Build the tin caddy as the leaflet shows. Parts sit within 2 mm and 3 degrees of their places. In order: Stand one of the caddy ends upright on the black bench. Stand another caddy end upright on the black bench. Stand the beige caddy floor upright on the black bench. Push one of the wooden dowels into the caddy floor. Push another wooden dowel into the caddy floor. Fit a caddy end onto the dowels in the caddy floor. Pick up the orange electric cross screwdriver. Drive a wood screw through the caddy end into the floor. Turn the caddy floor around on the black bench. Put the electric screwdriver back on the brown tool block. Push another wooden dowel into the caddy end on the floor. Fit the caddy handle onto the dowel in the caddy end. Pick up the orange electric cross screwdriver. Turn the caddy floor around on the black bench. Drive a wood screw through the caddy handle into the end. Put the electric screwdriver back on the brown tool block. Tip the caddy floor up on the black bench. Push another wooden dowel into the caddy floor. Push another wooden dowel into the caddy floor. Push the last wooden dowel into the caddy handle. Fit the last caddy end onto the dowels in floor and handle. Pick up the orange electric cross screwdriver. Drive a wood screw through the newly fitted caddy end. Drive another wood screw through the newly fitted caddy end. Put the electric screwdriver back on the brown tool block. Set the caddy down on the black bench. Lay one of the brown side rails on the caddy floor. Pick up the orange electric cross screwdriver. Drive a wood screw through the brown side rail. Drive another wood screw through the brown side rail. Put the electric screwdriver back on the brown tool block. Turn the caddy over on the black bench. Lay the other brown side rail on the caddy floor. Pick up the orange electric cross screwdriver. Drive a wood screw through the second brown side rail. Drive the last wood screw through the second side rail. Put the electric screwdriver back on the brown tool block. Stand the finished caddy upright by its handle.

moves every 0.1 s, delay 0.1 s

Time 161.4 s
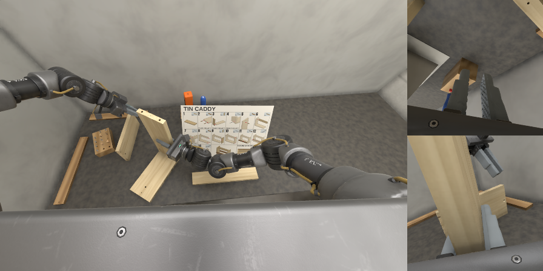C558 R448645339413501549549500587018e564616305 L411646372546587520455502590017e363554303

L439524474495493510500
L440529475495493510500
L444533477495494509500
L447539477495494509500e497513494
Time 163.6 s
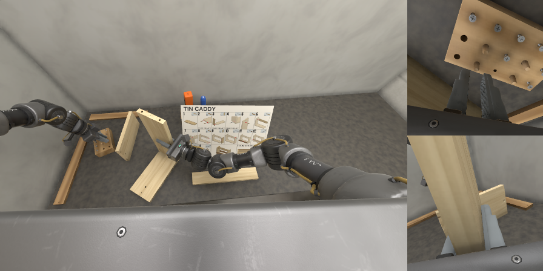C558 R448645339413501549549500587018e564617305 L368676354521597515441500581017e360566297

L500511500
hold
hold
L500500500
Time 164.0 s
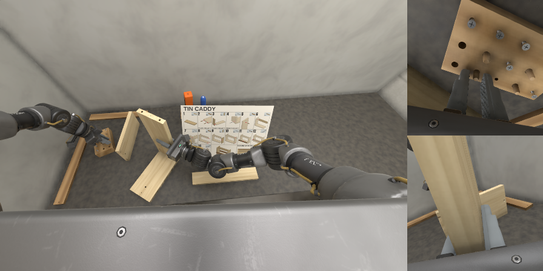C558 R448645339413501549549500587018e564617305 L368679354521597515441500581017e361568297

L500500500500500500483
hold
hold
hold
hold
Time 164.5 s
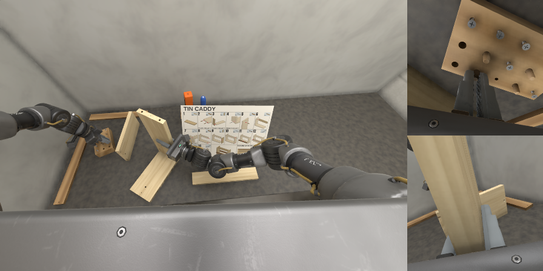C558 R448645339413501549549500587018e564617305 L368679354521597515441500581006e361568297

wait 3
L500494501
L501487500
L504477496500501500500
L510470490500502500500
L521463480500505500500
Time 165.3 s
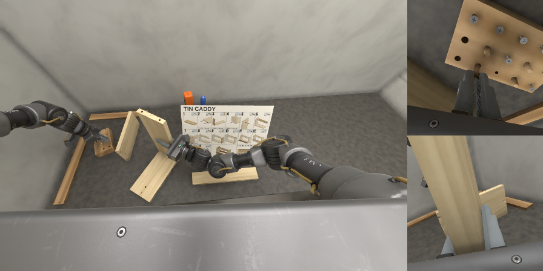C558 R448645339413501549549500587018e564617305 L369672353521597515442500581006e357562294

L531461471500508500500
L537460465499509500500e482471474
L539461462499509499500e484475477
L541466461499510499500
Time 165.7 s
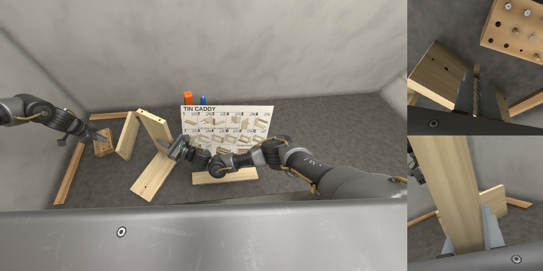C558 R448645339413501549549500587018e564617306 L381656342521597514450499587006e349551284

L542475459499511499500
L543492458499511500500
L544509458499511500500
L544522458499511500500e503520505
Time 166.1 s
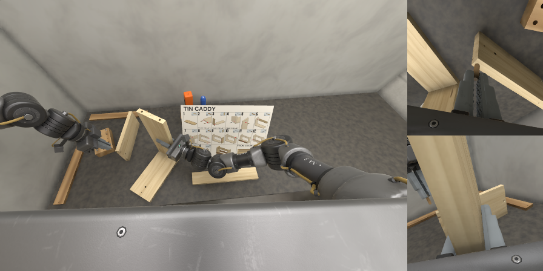C558 R448645339413501549549500587018e564617306 L397649325523597510463499593006e347550279

L543527459500511499500e507523510
L543530458500511499500
L543531459500510500500
L542532460499510500500
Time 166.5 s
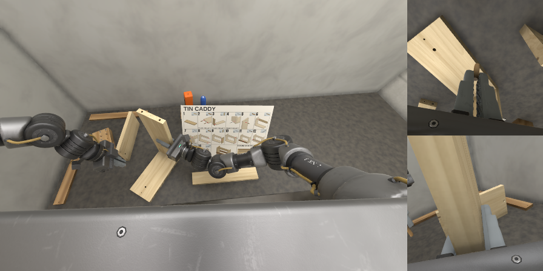C558 R448645339413501549549500587018e564617305 L415660308525597506478499598006e351559285

L538531463500509500500
L528530473500507499500
L516529484
L506523494500502500500
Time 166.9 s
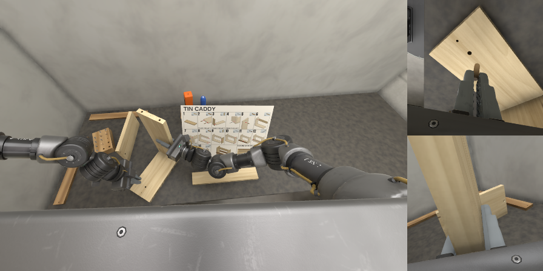C558 R448645339413501549549500587018e564617305 L428672295525597503489500599006e357572291

L502516498
L500508500500500500500
hold
hold
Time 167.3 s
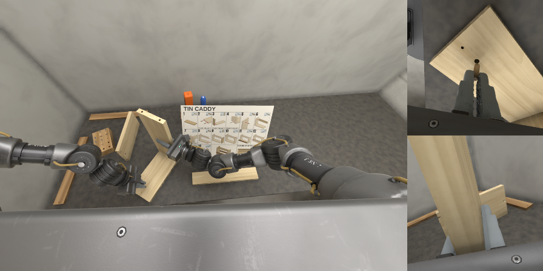C558 R448645339413501549549500587018e564617305 L429678294525597503490500599006e358575291

hold
L500502500499500500500
L500504500498500500500
L500506500497500499500
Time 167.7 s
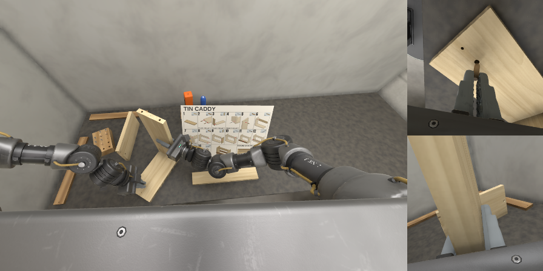C558 R448645339413501549549500587018e564617305 L429678294525597502490501599006e359575291

L501507500e504501505
L500507500e504502504
L500506501e503503502
hold
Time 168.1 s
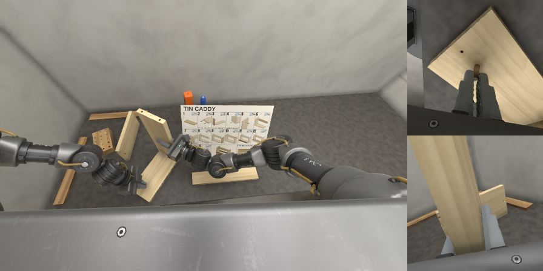C558 R448645339413501549549500587018e564617305 L429681294526597500490503599006e360576292

hold
L500502500
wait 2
L500504500
L500506500
L499509500
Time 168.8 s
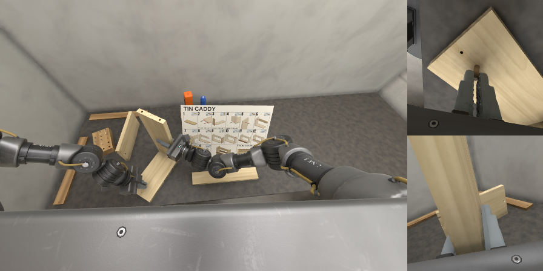C558 R448645339413500549549500587018e564617305 L429681294526597500490503599006e360576292

L499511500
L499512500
L499512500
hold
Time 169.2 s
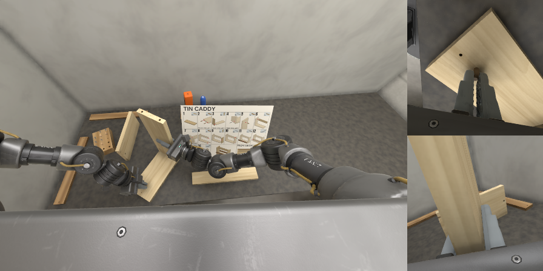C558 R448645339413500549549500587018e564617306 L429683294526596500490503599006e360578292

hold
hold
R499501501
R499500501498500500524
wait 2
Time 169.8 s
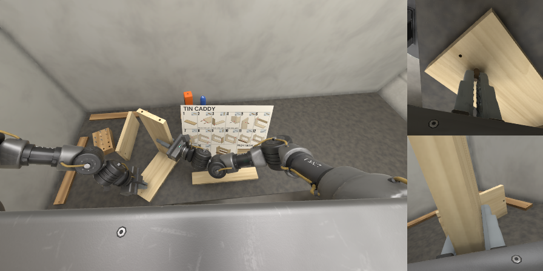C558 R448645339413500549549500587022e564617306 L429683294526596500490503599006e360578292

hold
hold
hold
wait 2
R499501502
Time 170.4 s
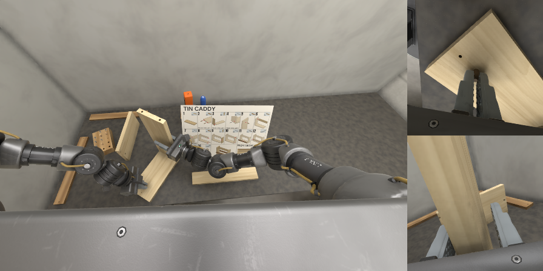C558 R448645339413501549549502587042e564617306 L429683294526596500490503599006e360578292

R499501503
hold
hold
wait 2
Re503505494
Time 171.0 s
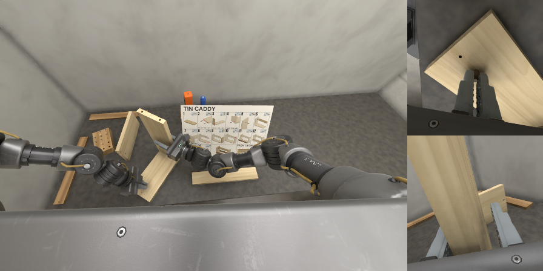C558 R448645340413501549549502587042e564616306 L429683294526597500490503599006e360578292

Re506511488
Re507514485
hold
hold
